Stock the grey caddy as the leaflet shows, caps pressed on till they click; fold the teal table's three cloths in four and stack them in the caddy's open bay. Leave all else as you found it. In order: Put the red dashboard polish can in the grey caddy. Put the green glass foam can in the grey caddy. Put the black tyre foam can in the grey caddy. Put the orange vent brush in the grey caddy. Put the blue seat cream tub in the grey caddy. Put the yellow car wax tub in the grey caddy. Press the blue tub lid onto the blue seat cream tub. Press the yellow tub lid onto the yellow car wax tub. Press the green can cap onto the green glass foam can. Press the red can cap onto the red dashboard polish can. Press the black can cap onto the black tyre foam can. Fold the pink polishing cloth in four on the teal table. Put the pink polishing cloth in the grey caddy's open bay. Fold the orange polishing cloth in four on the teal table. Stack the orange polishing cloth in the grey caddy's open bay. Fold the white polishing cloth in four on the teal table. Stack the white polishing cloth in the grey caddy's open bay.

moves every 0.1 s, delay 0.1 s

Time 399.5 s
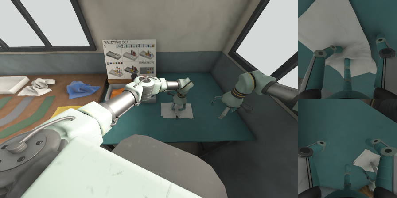C551 R613636337500600500400500508100t500442647i551529647m450529647e626558270 L554664362500600500507500600071t500585646i520489646m480488646e493584333 E522550

Li494504501m506504501
hold
Li493504500m507504500
hold
hold
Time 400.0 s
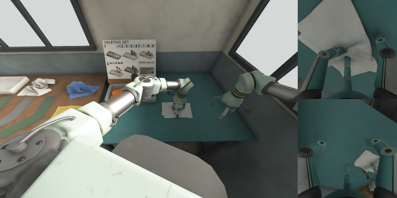C551 R613636337500600500400500508100t500442647i551529647m450529647e626558270 L554664362500600500507500600061t500585646i513493646m487493646e493584333 E522550

hold
hold
L497502498
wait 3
Li506496499m494496499
hold
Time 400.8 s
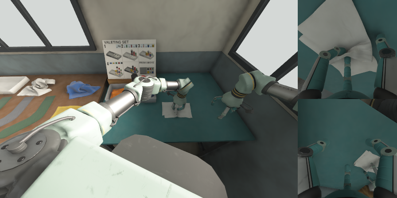C551 R613636337500600500400500508100t500442647i551529647m450529647e626558270 L554664362500600500507500600059t500585646i512494646m488494646e493584333 E522550

Li507495500m493495500
Li510494502m490494502
Li511494503m489494503
Li511493503m489494503
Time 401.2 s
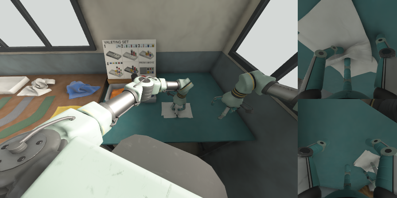C551 R613636337500600500400500508100t500442647i551529647m450529647e626558270 L554665362500600500507500600067t500585646i517490644m483490644e493584333 E522550

Li511493502m489494502
Li511493502m489494502
Li511494501m489494501
Li511494501m489493501
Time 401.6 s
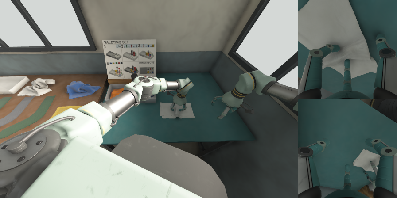C551 R613636337500600500400500508100t500442647i551529647m450529647e626558270 L554664362500600500507500600083t500585646i528484646m473484646e493584333 E522550

Li510494501m490494501
Lm492495501
hold
hold
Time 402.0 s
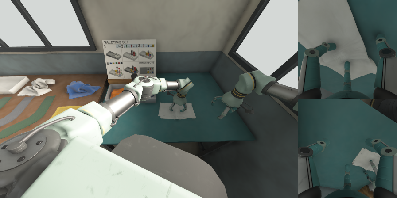C551 R613636337500600500400500508100t500442647i551529647m450529647e626558270 L554664362500600500507500600095t500585646i536479646m465480646e493584333 E522550

hold
L498495498
L498489499
L498484504
L499482511
L499486517
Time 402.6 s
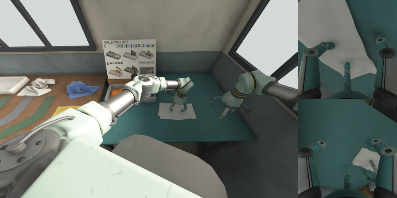C551 R613636337500600500400500508100t500442647i551529647m450529647e626558270 L554662362500600500507500600100t500585646i538478647m462478647e492583333 E522550

L500493519
L500500517
L499506511
L498510505t500499500
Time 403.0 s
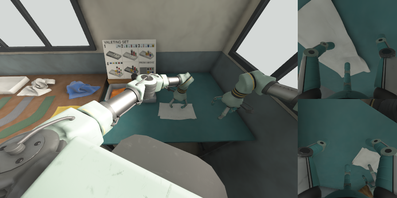C551 R613636337500600500400500508100t500442647i551529647m450529647e626558270 L555660368500600500507500600100t500585646i539477647m461478647e497581331 E522550

L497511501
L497509499
L497507498
L497504497
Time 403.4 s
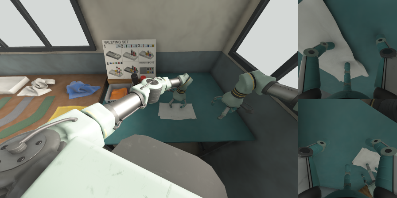C551 R613636337500600500400500508100t500442647i551529647m450529647e626558270 L555664370500600500507500600099t500584646i539477647m461478647e502583327 E522550

L497503497t500501500
hold
hold
hold
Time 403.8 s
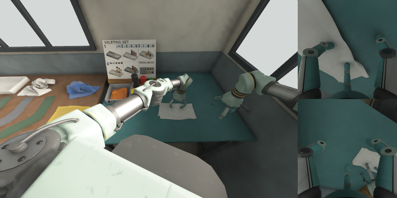C551 R613636337500600500400500508100t500442647i551529647m450529647e626558270 L555664371500600500507500600100t500584646i539477647m462477646e505584326 E522550

hold
Li492505500m509506500
Li490506500
hold
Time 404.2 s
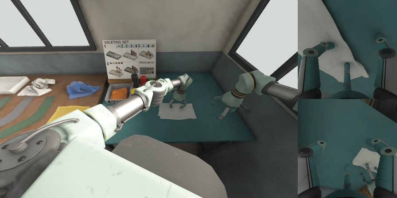C551 R613636337500600500400500508100t500442647i551529647m450529647e626558270 L555664371500600499507501600096t500585646i537479647m465479646e505584325 E522550

Lm504503500
hold
hold
hold
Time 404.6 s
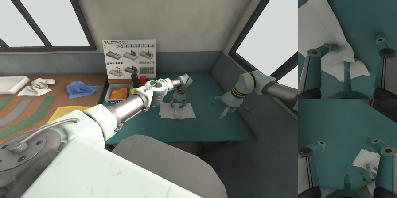C551 R613636337500600500400500508100t500442647i551529647m450529647e626558270 L555664371500600499507501600088t500585646i531482646m470482646e505584325 E522550

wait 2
Li492504501m507505501
hold
Li492505501m508505501
Li494504500m506504500
hold
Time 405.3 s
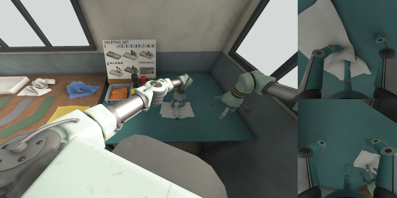C551 R613636337500600500400500508100t500442647i551529647m450529647e626558270 L555664371500600500507500600076t500585646i523487647m477487647e505584325 E522550

hold
hold
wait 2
L495498497
L495494497
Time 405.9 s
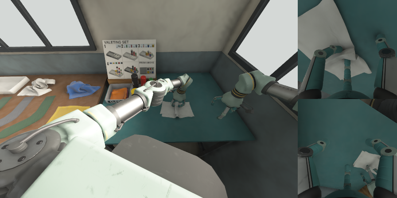C551 R613636337500600500400500508100t500442647i551529647m450529647e626558270 L555664371500600500507500600071t500585646i520489646m480489646e505584325 E522550

hold
L496494497
hold
hold
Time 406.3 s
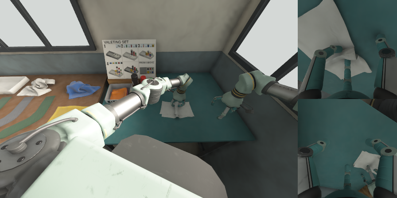C551 R613636337500600500400500508100t500442647i551529647m450529647e626558270 L555664370499600500507500600071t500585646i520489647m480489647e502583327 E522550

hold
hold
hold
Li508495500m493495500
hold
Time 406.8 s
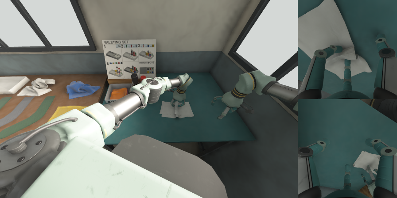C551 R613636337500600500400500508100t500442647i551529647m450529647e626558270 L555663370499600500507500600072t500585646i520489647m480489647e501583328 E522550

Li506496500m494496500
hold
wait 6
L497497495
L497496491
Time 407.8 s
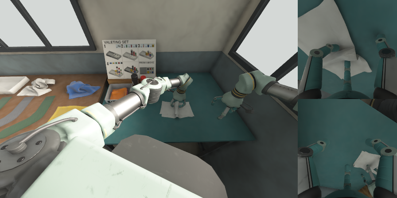C551 R613636337500600500400500508100t500442647i551529647m450529647e626558270 L555663370500600500507500600083t500585646i528484647m473484647e501583328 E522550

L496496487
L495498484
L495501487
L496504491
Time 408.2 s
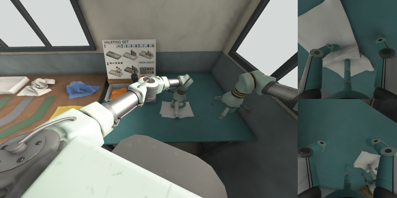C551 R613636337500600500400500508100t500442647i551529647m450529647e626558270 L554663367500600500507500600083t500585646i528484647m473484647e497583331 E522550

L498506495
L498505497
L498503498
hold
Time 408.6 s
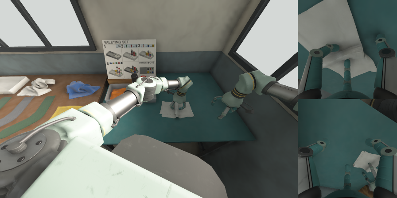C551 R613636337500600500400500508100t500442647i551529647m450529647e626558270 L554664366500600500507500600083t500585646i528484647m473484646e496584331 E522550

hold
hold
Li493503502m506503502
hold
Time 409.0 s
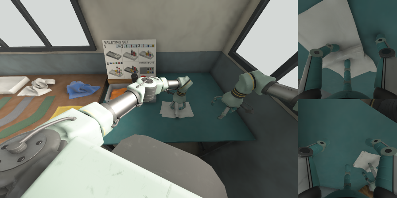C551 R613636337500600500400500508100t500442647i551529647m450529647e626558270 L554664366500600500507500600082t500585646i528484646m473485646e496584331 E522550

Li493504501m507504501
Li491505499m509505499
hold
hold
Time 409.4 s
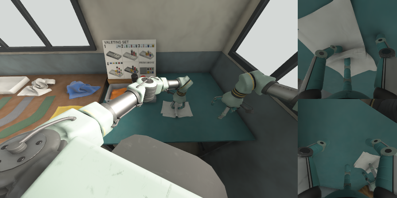C551 R613636337500600500400500508100t500442647i551529647m450529647e626558270 L554664366500600500506500600068t500585646i518490647m482490647e496584331 E522550

hold
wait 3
Li490505497m509506497
hold
Li490505497m509505497
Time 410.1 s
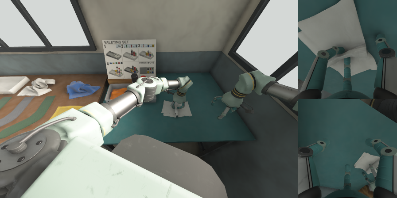C551 R613636337500600500400500508100t500442647i551529647m450529647e626558270 L554664366500600500507500600061t500585646i513493646m487492646e496584331 E522550

Li491505497m509505497
hold
hold
hold
hold
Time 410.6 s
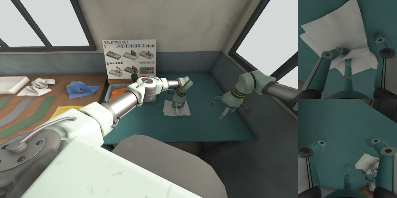C551 R613636337500600500400500508100t500442647i551529647m450529647e626558270 L554665366500600500507500600052t500585646i508499645m491498645e496584331 E522550

hold
L497496498
L497489498
L497480498
L498472497
L497468496
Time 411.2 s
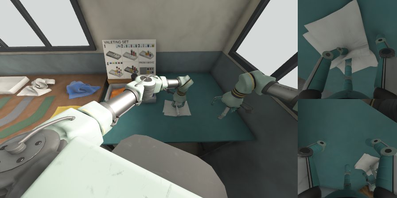C551 R613636337500600500400500508100t500442647i551529647m450529647e626558270 L554661365500600500507500600052t500585646i508499645m491499645e495583332 E522550

L497467494
L497467494500499500500
L497468494
L496468494
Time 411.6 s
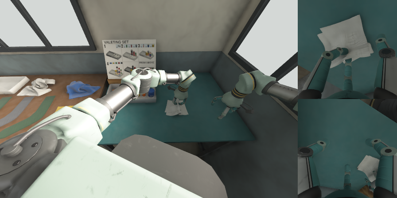C551 R613636337500600500400500508100t500442647i551529647m450529647e626558270 L554651364500600500506500600052t500585646i508499645m491499645e491576336 E522550

L495468493499499500500
L494468492499498500500
L493468492
L490469491500498500500
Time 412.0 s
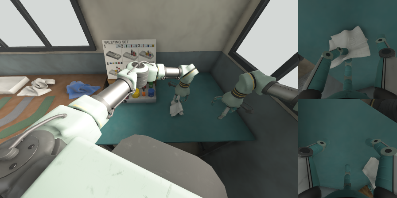C551 R613636337500600500400500508100t500442647i551529647m450529647e626558270 L553642362500600500505500600052t500585646i508499645m491499645e487570339 E522550

L487471490500497500500
L483474489500497500500m508501496
L480476488500496500500
L478478488500496500500
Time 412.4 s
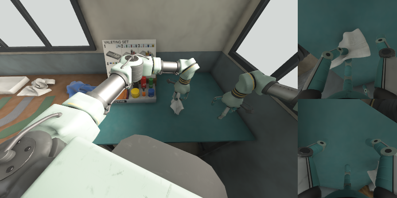C551 R613636337500600500400500508100t500442647i551529647m450529647e626558270 L549633359500600500502500600052t500585646i508499645m491499645e482564342 E522550

L477479488500496500500
L479482489500496500500
L481484490
L485487492499497500500
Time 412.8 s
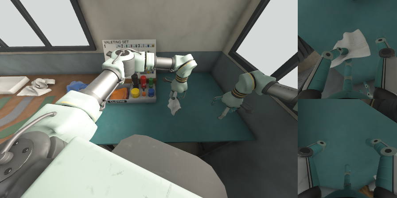C551 R613636337500600500400500508100t500442647i551529647m450529647e626558270 L543626356500600501497499600052t500585646i508499645m491499645e474560344 E522550

L488490494
hold
hold
hold
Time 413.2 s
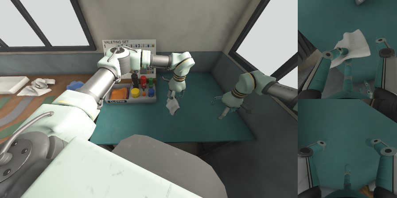C551 R613636337500600500400500508100t500442647i551529647m450529647e626558270 L539624354500600500495500600052t500585646i508499645m491499645e470558345 E522550

hold
hold
hold
hold
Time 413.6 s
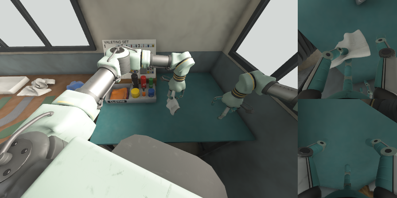C551 R613636337500600500400500508100t500442647i551529647m450529647e626558270 L539624354500600499495500600052t500585646i508499645m491499645e469558345 E522550

hold
hold
hold
hold
